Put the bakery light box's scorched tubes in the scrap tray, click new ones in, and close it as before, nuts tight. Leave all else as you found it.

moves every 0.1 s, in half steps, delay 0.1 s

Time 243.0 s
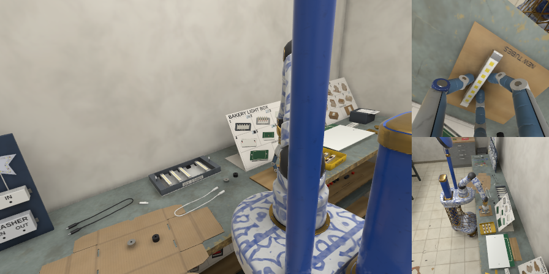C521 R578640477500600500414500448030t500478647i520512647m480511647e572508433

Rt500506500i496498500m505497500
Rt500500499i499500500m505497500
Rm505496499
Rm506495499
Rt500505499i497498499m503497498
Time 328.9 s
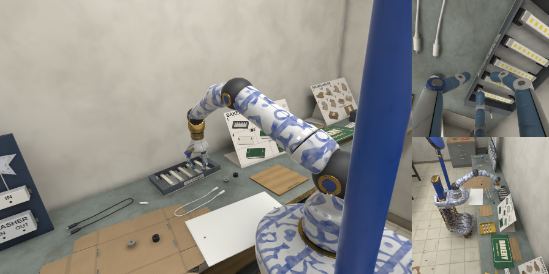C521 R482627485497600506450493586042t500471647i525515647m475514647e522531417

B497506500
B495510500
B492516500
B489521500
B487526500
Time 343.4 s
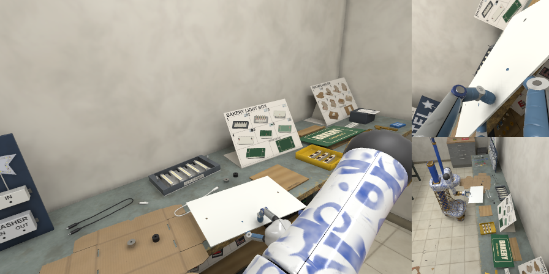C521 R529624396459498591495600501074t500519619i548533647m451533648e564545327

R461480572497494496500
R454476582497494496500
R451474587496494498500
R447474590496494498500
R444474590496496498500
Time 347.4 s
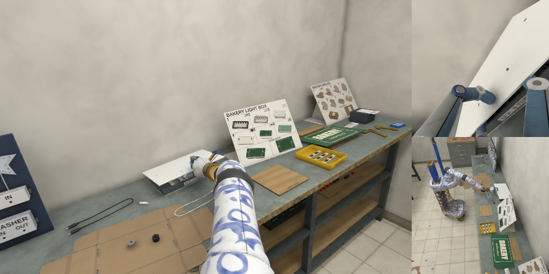C521 R469622485442516580509599486074t500518619i548533647m452533648e510574362

R496498498
R497500501499500502500
R501500503499498502500
R503502504500496500500
hold
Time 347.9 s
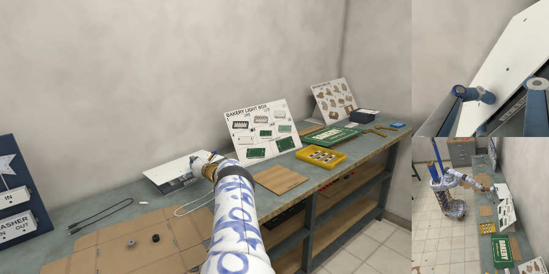C521 R469622485443516581508599486074t500518619i548533647m452533648e510574362

R501500498
R501504498
R502508501501500503500
R502512501
R500514500501502503500
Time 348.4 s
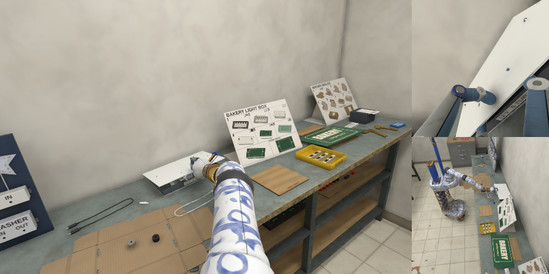C521 R469623485442516580508599486075t500519619i548534647m452533648e510577362

R500510500
R500510500
R502508501
hold
hold
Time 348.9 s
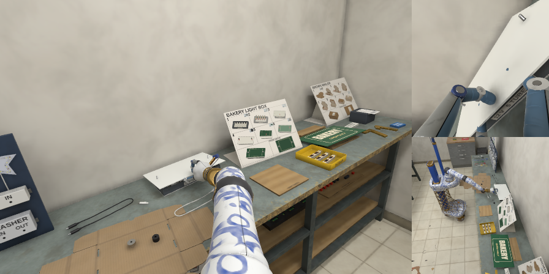C521 R469627485442516580507599486075t500519619i548533647m452533648e509581361

R500500500
Rt500516472i499496500m501495499
Rt500507491i500499500m500499500
Rt500499500i500499500m500499500
Rt500497501i501498501m499497501
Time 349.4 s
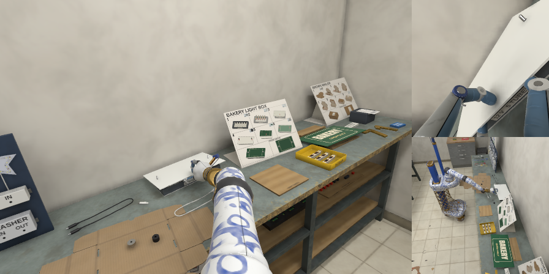C521 R469627485443515580507599486078t500520618i548536646m452537646e509581361

Rt500496501i502498501m498498501
R505496496503500504500t500497501i503500500m497499501
R507494490506500506500t500486511i506501500m493501500
R511492488508500507500t500472519i512503500m485504500
R509492487510500507500t500458522i515505500m478507498
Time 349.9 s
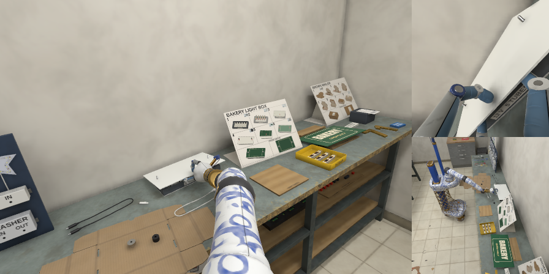C521 R470627484443513581505599488077t500515620i551535647m449536648e511580361

R509492487509500505500t500457515i517506499m479506496
R509494487505500503500t500456508i511503499m485503496
R509494487t500459502m492500497
R509498487496500498500t500467500m497498499
R508502489495500497500t500477500i500499500m501497501
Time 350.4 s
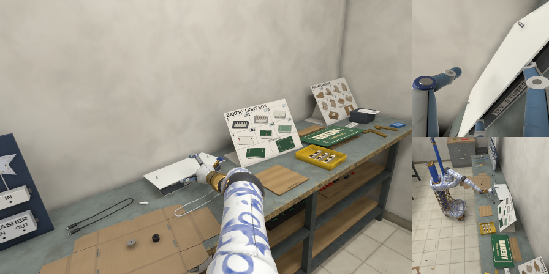C521 R473625481443505582501600495137t500446647i572542646m420545643e516577361

R507508490495500497500t500485500m503497502
R503516495493498496500t500490499i499499500m505497502
R499520497492498493500m506497502
R500518496494500494500t500498500m506497502
R507514490493500496500m505498502
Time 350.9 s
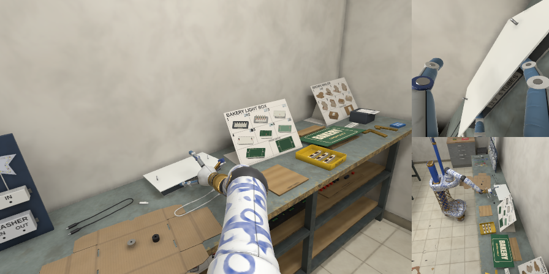C521 R474628479443512581505599489142t500418646i571541646m425542645e517574361

R515508481495500497500
R520502472496500498500m503499501
R522498468496500498500m501500501
R519498469496498498500m500501500
R512498482496498498500
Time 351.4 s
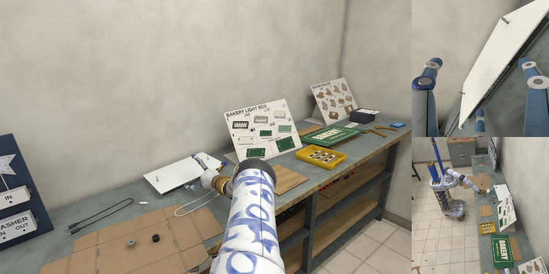C521 R478630474443516581507599485142t500418647i571541646m430540647e522568359

hold
hold
hold
R485492469494490478500t500503500i497498501m502499500
R471486436490480456500t500509500i492496501m507496500
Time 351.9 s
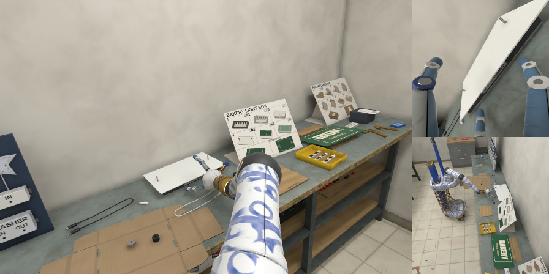C521 R480630471443518580508598484142t500418647i571541646m429541647e524565359

R461480413489474449500t500511500i489494500m510494500
R451482401489470449500t500510499i490495499m509495499
R446484394491468450500t500507499i491495499m509495499
R445488388492464452500t500506500i490494500m509495500
R441490386493460453500t500506500i489494500m510494500
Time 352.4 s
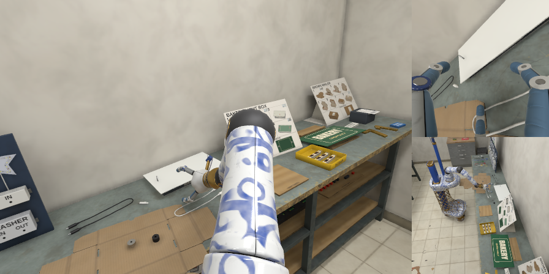C521 R469627447441550564553583484118t500432646i557533646m442533647e518535352

R438494387494458456500t500506500i489494500m511494500
R437496386497456460500t500507500i490494500m510494500
R438498387499454461500t500508500i490494500m510494500
R438498387500450462500t500509500i490494500m510494500
R436500388501448464500t500509500i490494500m510494500
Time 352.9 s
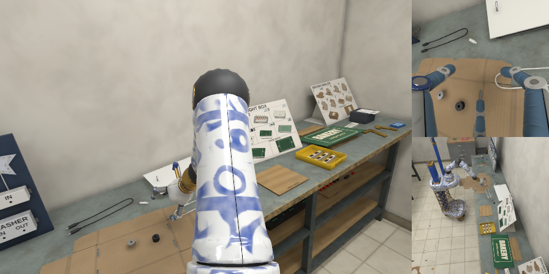C521 R453625416446574540583555510087t500443647i541524647m457525647e504516341

R436502388502446467500t500509500i490494500m510494500
R437504386503446470500t500510500i490494500m510494500
R437504386504444472500t500512500i491495500m510494500
R437504386505442473500t500512500i496498500m504497500
R437504386506440476500t500512500i497498500m504498500
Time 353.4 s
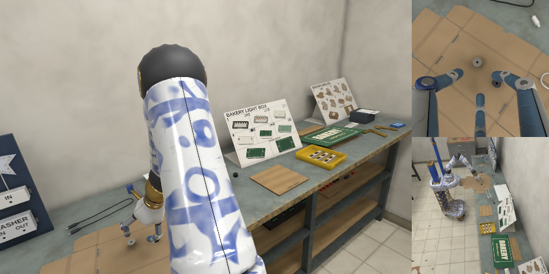C521 R436626385456588519579529554053t500459647i527515647m473516647e487506329

R436504388505440478500t500504499i494496498m506497498
R437506389507438479500t500518493i475485487m526486487
R438506387509436480500t500504500i500500501m500500501
R438506387508436481500t500510498i492495497m509495497
R436506388510436482500t500495503i513508505m487507505
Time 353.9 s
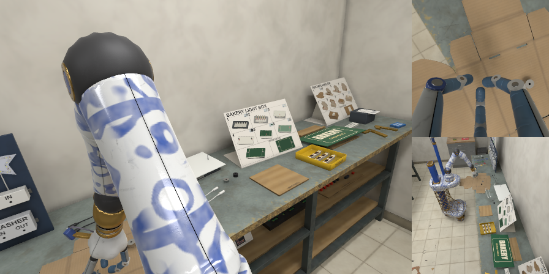C521 R420628353468595504540509591016t500477643i511506641m489507641e472502315

R437506389509434484500t500496502m491505503
R438506387509434484500i509506503
R441506386509434484500
R441506386508432486500
R443506392508430486500
